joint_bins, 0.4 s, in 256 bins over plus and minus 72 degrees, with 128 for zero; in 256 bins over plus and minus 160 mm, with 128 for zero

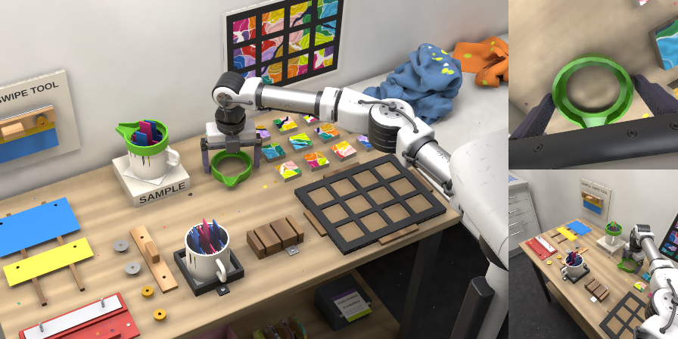R joints -5 91 -95 48 -87 87 -115, 841 333 838, 0 -1 -100, -20 -98 0, 110. Torso joints 600. Camera -417 731 2061, 69 -25 -68, -34 -94 1

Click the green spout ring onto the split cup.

128 128 128 128 128 128 128 137 128
